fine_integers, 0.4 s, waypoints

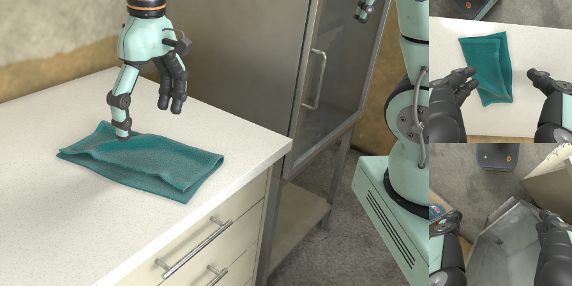R 528 60 1153, 0 0 -100, 0 100 0, 152, tips 0 -92 177, 15 90 178, -15 90 178. L 190 659 1054, 0 0 -100, -80 60 0, 104, tips 0 67 177, 15 -60 178, -15 -60 178. Camera -496 635 1417, 85 -12 -52, -10 -99 5
52848,5998,115257,-26,-31413,-3,15230,0,-9175,17672,1517,9012,17823,-1517,9013,17823,19020,65911,105430,-14067,28089,-5,10392,0,6684,17657,1517,-5956,17790,-1517,-5961,17798

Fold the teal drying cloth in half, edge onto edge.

52843,5976,115270,-26,-31418,-11,15230,0,-9174,17672,1517,9011,17824,-1517,9011,17824,18088,63290,102424,-13645,28293,5,7410,0,5329,17663,1517,-4089,17795,-1517,-4144,17803
